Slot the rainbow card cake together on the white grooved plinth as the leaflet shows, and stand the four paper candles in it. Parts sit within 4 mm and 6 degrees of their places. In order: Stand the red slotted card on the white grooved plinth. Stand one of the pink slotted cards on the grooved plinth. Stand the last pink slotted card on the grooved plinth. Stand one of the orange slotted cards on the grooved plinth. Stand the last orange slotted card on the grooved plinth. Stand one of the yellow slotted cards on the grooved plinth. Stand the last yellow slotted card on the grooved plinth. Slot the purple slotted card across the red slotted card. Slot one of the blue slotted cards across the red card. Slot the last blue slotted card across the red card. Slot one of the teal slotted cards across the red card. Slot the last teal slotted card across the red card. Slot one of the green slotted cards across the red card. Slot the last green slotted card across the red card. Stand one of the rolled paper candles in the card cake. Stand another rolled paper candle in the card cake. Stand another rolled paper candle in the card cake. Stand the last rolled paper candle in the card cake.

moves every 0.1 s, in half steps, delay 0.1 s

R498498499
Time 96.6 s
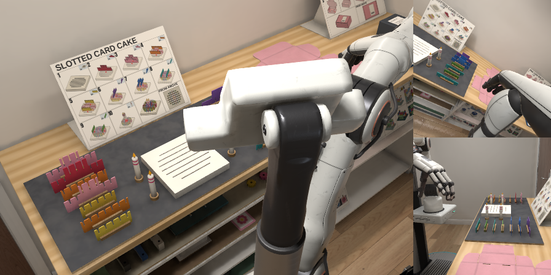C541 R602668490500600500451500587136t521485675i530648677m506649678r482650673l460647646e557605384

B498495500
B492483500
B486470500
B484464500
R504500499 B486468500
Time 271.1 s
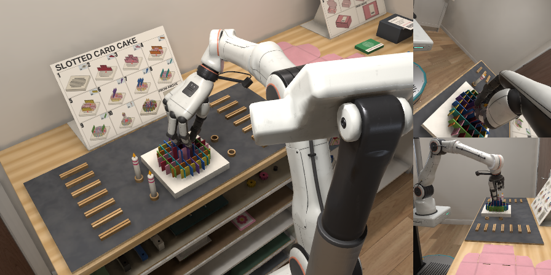C541 R478698474488599503429493430005t521550676i534574678m509579677r486561579l469560572e539611404

Rt500499500i500502500m500501500
Rt500498500i500503500m500502500
Rt500498500i500503500m500502500
R499498498t500494500i501509501m500506500r500499502l500499502
R499488498t500489500i501518500m500512500l500500504
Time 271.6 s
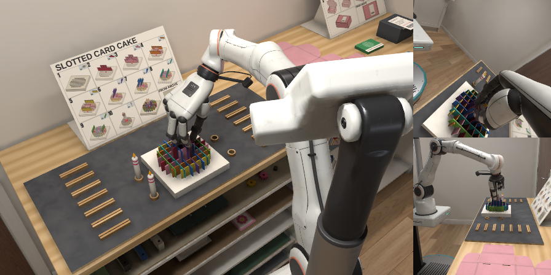C541 R478698474488599503429493430010t521547676i534576677m509582678r486561579l469560572e539611404

R499476498t500487500i502526501m500514500r500497509l500498505
R497454497499510498500t500491500i499517500r500498506l501497508
R490438494498520499500t500497500i499505500l501498505
R472430487498528499500t500501500i499497500r500500503l501500504
R454436482496536499500l501500502
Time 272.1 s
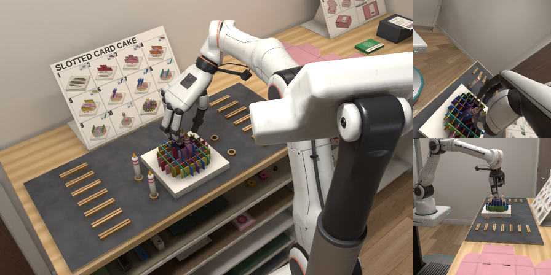C541 R477689474489599503424493435043t521534676i534601678m509597678r486558587l469556581e539609401

R440454477496538499500r500500503l501500502
R433474475498538499500r500500503l500499502
R430492471498538501500r500500503l500499502
R429504470498538501500r500500503
R430514471498538501500
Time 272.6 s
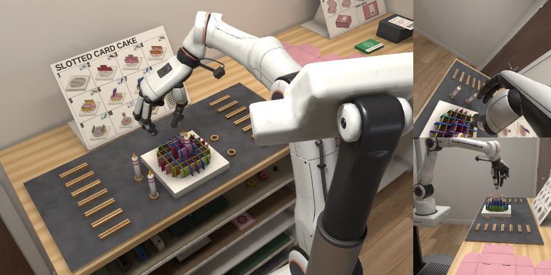C541 R461679468492600502406493466040t521536676i534597678m509597678r486558592l469556584e539605390

R431524473498538501500l501500500
R435538474498536501500
R442548477501532502500r500499500
R462542483501522504500
R487528491501510504500
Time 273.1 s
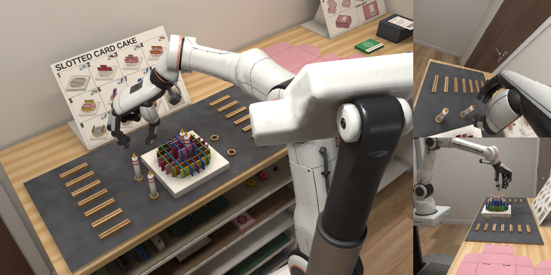C541 R442688461495600500400495500040t521536676i534597678m509597678r486557593l470556584e537603384

R499516496502506501500
R501510498502502501500
hold
R502500499
hold
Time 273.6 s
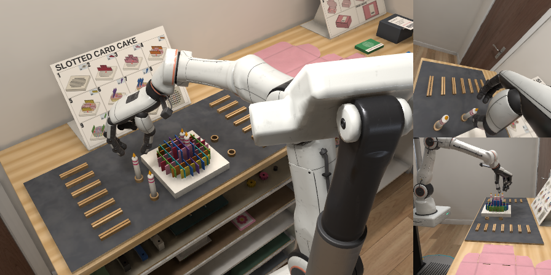C541 R440692460494600501400494506040t521536676i534597678m509597678r486557593l470556584e537603383

hold
hold
R504510499t500504500i500495500m500495500
R504522499
R502536499t500504500i500495500m500495500
R501542498t500503500i500495500m500495500
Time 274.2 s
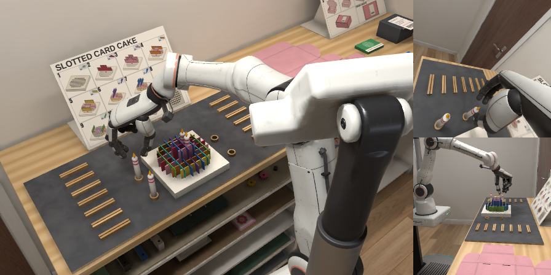C541 R440696460494600501400494505033t521539676i534593678m509593678r486557593l470556584e536603383

R503536497501502502500t500503500i500495500m500495500
R503526497t500503500i500495500m500495500
R502512499500500500500t500504500i500495500m500495500
Rt500504500i500495500m500495500
Rt500504500i500494500m500495500
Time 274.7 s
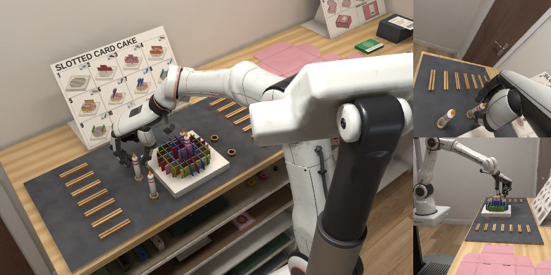C541 R440704460494600501400494506020t522544676i534586678m509586678r486557593l470556584e535604385

Rt500504500i500494500m500495500
Rt500504500i500494500m500495500
Rt500504500i500494500m500495500
Rt500499500i499494500m500500499
R504496499t500503499i499499499m500498499
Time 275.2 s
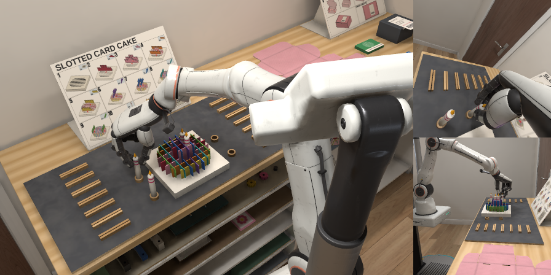C541 R440703460494600501400494506009t522548677i534577679m509580679r486557593l470556584e535604385

R502486499t500508498i499498498m500497498r500501497l500500497
R502470499t500510497m500496498r500500496l501500496
R506446500501508502500t500508498r500500496l501501496
R512426505502516501500t500508498i499497499m500495498r500500496l501501496
R525412510502524499500m500494498r500500496
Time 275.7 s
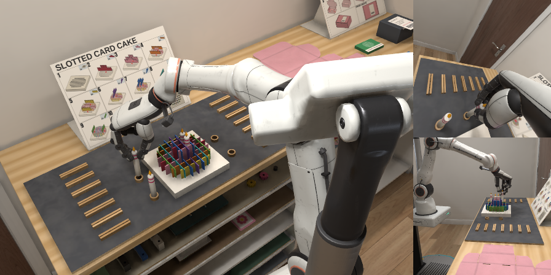C541 R441695460493600501401493510007t522550676i534576677m509580678r486557589l470556580e537603383

R537416515502532499500t500509498i499496499m499493498r500501496l500501497
R545426521502534499500t500510497m499493497r500501496l500501497
R549434522504534499500t500511497r500501496l500501497
R554442525504534499500t500512497i499495499m500492497r499501496l500501497
R559446527504536499500r499501497l500501497
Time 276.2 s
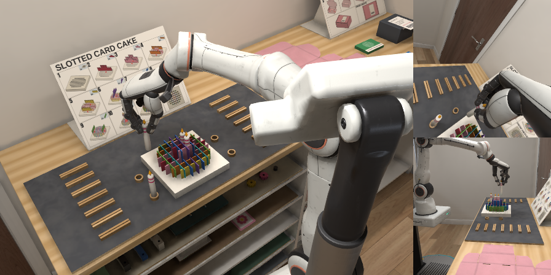C541 R451675465494600505408492539006t522550676i533575677m509579678r486558583l470558575e546599371

R564454530503534497500
R569464531503532497500t500512496i499496498r500502498l500501498
R562484529502526499500
R547510520502520499500
R526542512501512498500
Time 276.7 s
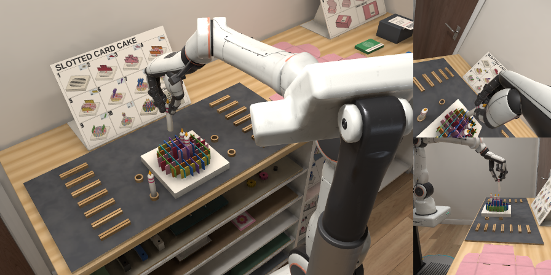C541 R468666474495600508423491563005t522550676i533575677m509579679r486560580l469559572e552598363

R509558504
R502552501
R502532499t499508498i500499500m499494497r499501499
R501516498
R501508498
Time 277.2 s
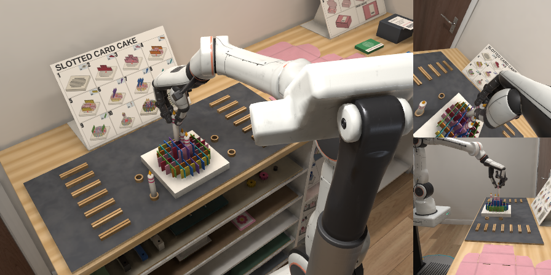C541 R470678475496600509425491566006t522550676i534575678m509579678r486560579l469560572e552598363

Rm500494497r500501500
hold
hold
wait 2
R502500501
R502502501498500499500
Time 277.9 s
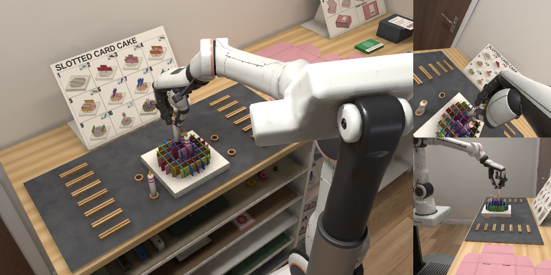C541 R470678475496600509425491566006t522550677i534575678m509579678r486561579l469560572e552598363

R502502501494500500500
R502502501494500500500
R502502501494500502500
R502504501496500501500
R502510501
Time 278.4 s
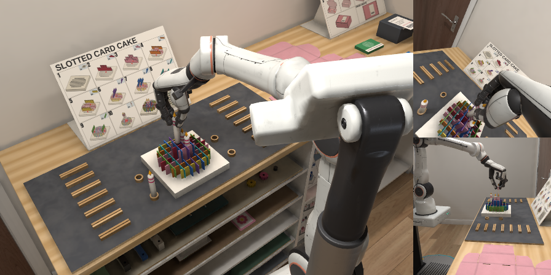C541 R470679475497600505425494566006t522550677i534575678m509579678r486561579l469560572e550599365

R500512500
hold
hold
hold
R502510499
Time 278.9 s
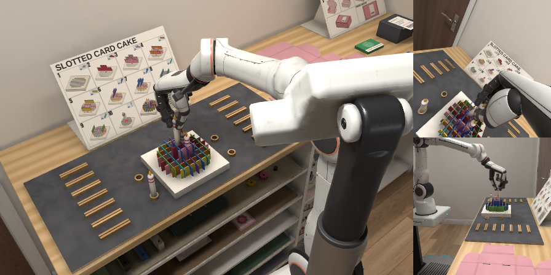C541 R470681475497600504425495566006t522550677i534575678m509579678r486561579l469560572e550599366

R502524499
R501542498t498509497m500493497
R501550498
R501546498
R502534499
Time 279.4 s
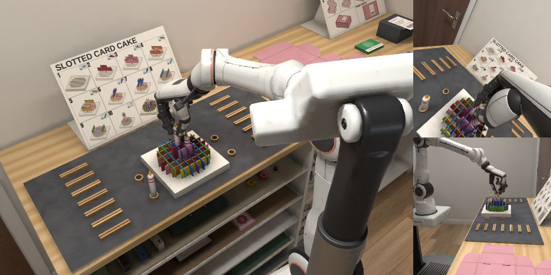C541 R470690475497600504425495566006t522550676i534575678m509579678r486561579l469560572e549599368

R502526499
R504520499
R502510499
hold
R501498498
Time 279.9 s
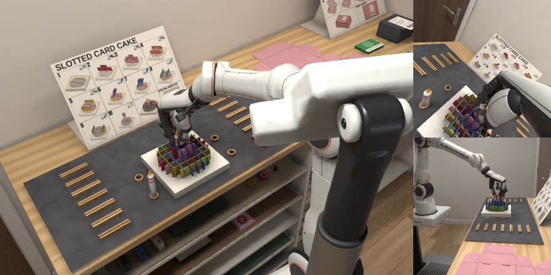C541 R470697475497600504425495566006t522550676i534575678m509579678r486561579l469560572e548599370

hold
Rt499506498m500495497
R502500499t500502499i500499500m500498499
Rt500499500i500501500m500501500
R502500499t500499500i500502500m500501500
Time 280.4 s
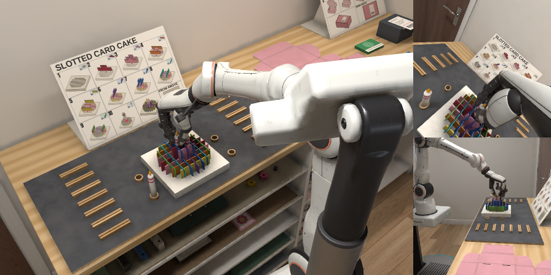C541 R470697475497600504425495566007t522549676i534575678m509580678r486561579l469560572e548599370

Rt500499500i500503500m500502500
Rt500498500i500503500m500502500
R502496499t500494500i500508500m500507500r500499502l500499502
R502488499t500490500i500515500m500512499
R502478499t500487500i500515500m500514500r500497508l501497507
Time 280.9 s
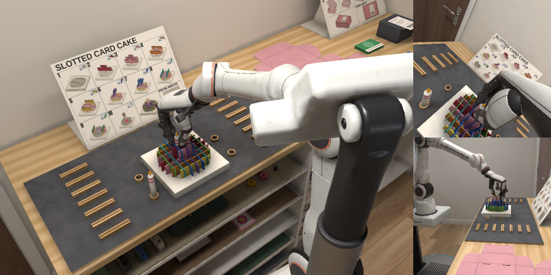C541 R470697475497600504425495566014t522546676i534579678m509584678r486561580l469559572e548599370

R502456499t500492500i500513500r500498505l501498504
R499440498t500497500r500496506l501498508
R501444498m500501500r500497505
R502462499l501499506
R502480499r500500503
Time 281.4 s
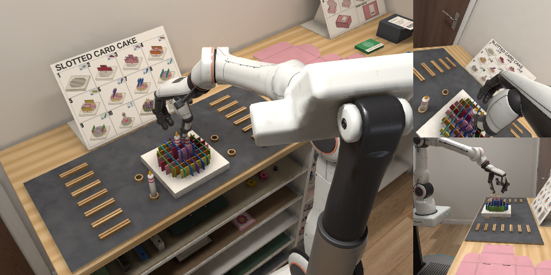C541 R470686475496600504425494566041t522535676i534597678m509597678r486556589l469556581e550599367

Rr500501502
Rr500501502
Rr500501502
hold
Rr500501501
Rt500499501i500503501m500499499
Rt499488502i498515503m499488492
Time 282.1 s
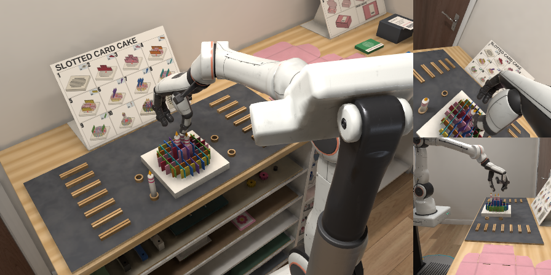C541 R470683475497600504425495566041t522535676i534597678m509597678r486557594l470555585e550599366

Rt500472503i496530503m498473469
Rt500458499i491540499m499467444
Rt501466498i492534496m501479442
Rt500476496i492520495m502493462
hold
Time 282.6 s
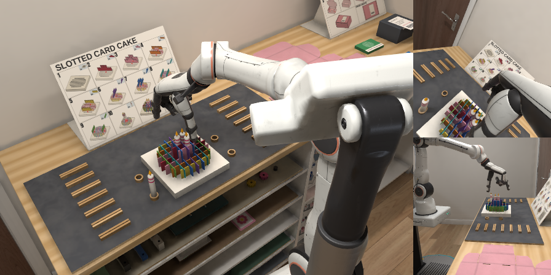C541 R470683475497600504425495566090t521492677i525644678m508562615r486557594l470555585e550599366

Rm500500495
hold
hold
hold
R500486500500498500500t500506502i500491502
R499476498500496500500t500512502i500486502
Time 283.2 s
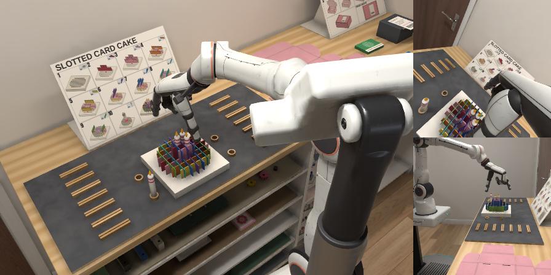C541 R470683475497600504425495566099t521484675i521648676m509562606r486557594l470555585e550599366

R497470490500494500500t500515501i500483501
R493472481500492500500t500511500i500488500
R487478475500490500500t500508499i500489500
R485486469498490501500t500510500i500487500
R485492467498488501500t500512500i500488500
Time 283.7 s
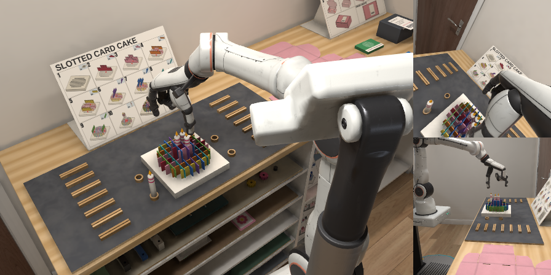C541 R468677471497600504421495561071t521502677i522627678m509562606r486557594l470555585e551599365

R485496467498488501500t500512500i500488500
R485498469500488500500t500510500i500488500
R485500469500488500500t500510500i500488500
R485502469499488502500t500510500i500488500
R486502471499486502500t500510500i500495500
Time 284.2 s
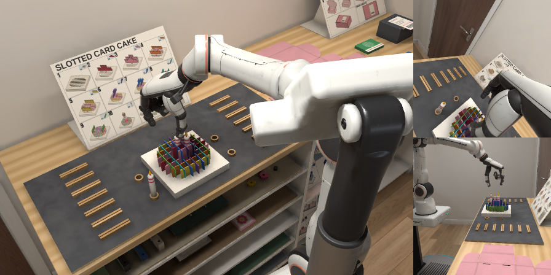C541 R463676463497600504415495552044t521518677i522607678m509562606r486557594l470555585e552598362

R486504471498486501500t500510500i500495500
R486506471498488501500t500499500i500499500
R486508471498488501500t500502499i500493499m500500499r500500499l500500499
R486508471500488500500t500502500i499499500m500501500r499500500l501500500
R486510471500488500500t500505500r499500500
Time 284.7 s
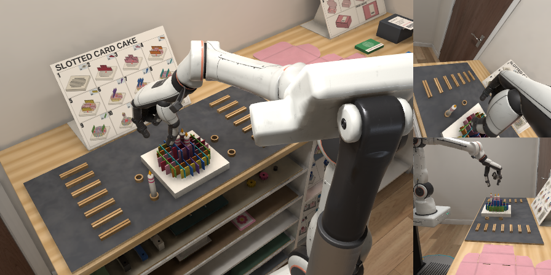C541 R459678455496600502409495541032t521527677i522599678m509561605r486557594l470555584e553598361

R488514470499488502500t500504500m500500501r500500501l500500501
R488516470499486502500t500502500i500498500
R489518474500488500500t500506499i501493499m500500498r500501498l500500498
R487520477498490501500t500501500i500498500m500501500r500500499l501500500
R490526478498490501500t500501500i500502500
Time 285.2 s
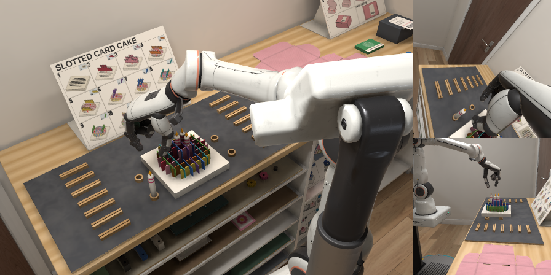C541 R455682447495600502405495530025t521533676i522597678m509561605r486557594l469555585e553598361

R493530483498490501500m500500501r500500501
R497530488501492502500
R498526494
R501522498
R502512501
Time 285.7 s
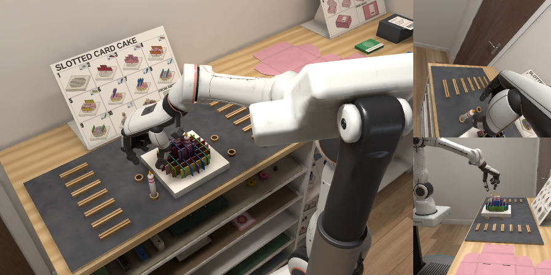C541 R453690443495600502403495523025t521534676i522599678m509562605r486557594l470555585e552598362

R502506499
R502502499
hold
hold
hold
hold
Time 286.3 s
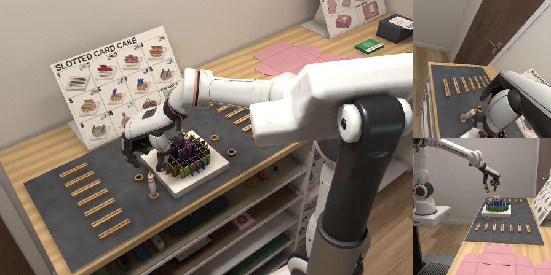C541 R453692443494600502403494523025t521534676i522599678m509562605r486557594l470555585e551598363

R502510499t500505500i500495500
R504522499t500511500i500489500
R504536499t500511500i500488500
R504544499500500500500t500511500i501488500
R501540498t500501500i500497499
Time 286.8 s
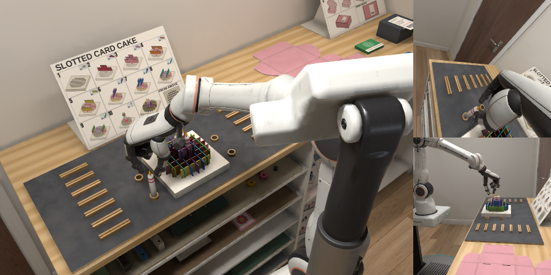C541 R453698443495600501403495523009t522544676i522588678m509562605r486557594l470555585e550599364

R502528499t500505499i500494498m500500498r500500498l500500498
R502514499t500502500i500498500m500500501r500500501l500500499
Rt500503500m500500501r500500501l500500501
Rt500501500i500500499m500500501r500500501l500500501
Rt501505498i501495497m500500496r500501496l501501497
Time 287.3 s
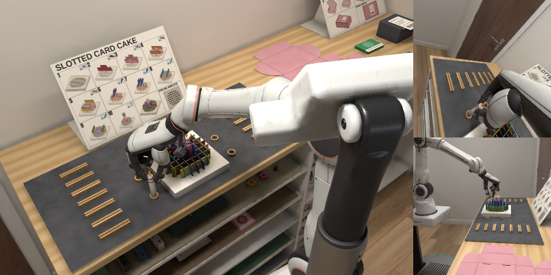C541 R453703443495600501403495523003t522548677i522584678m509562606r486557594l470555585e549599366

Rt501510496i502490496r500500496
Rt501510497i501491498m500500495r500500496l501501496
Rm500500495r500500496l501501496
R502496499r500500496
R502484499t501510497i502491497m500500496r500501496l500501497
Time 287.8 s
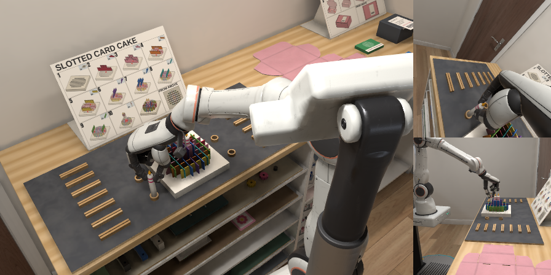C541 R453703443495600501403495523002t522549676i523582677m509562599r486557588l470557579e549599366

R502466501i502490497m500500496r500501496l500501497
R506438507500498500500
R512418513m500500496r500501496l500501497
R522408529499496498500m500500496r499501496l500501497
R531408543499494498500
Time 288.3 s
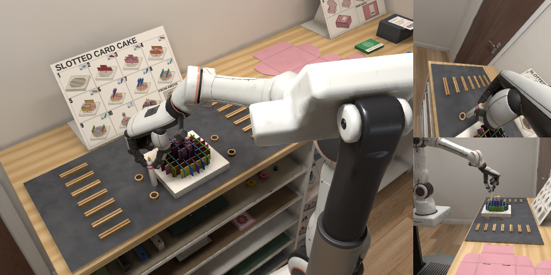C541 R454689445494600502403494522002t522549676i523582677m509563593r486559582l469559575e551598363

R541414557498494501500m500501497r499502498l500501498
R549422565498494501500
R554434575499494498500
R554448576499494498500
R550474567
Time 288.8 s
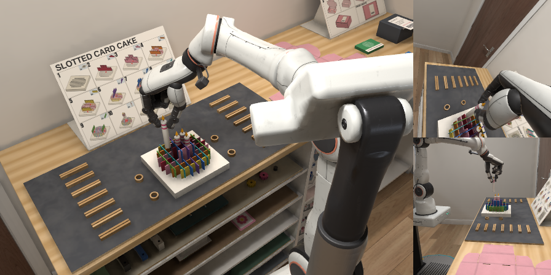C541 R466668462494600502402494516002t522549676i523582677m509564590r485560580l469560572e550599367

R540500553499498498500
R525534531499498498500
R509558510
R502556501
R502534499
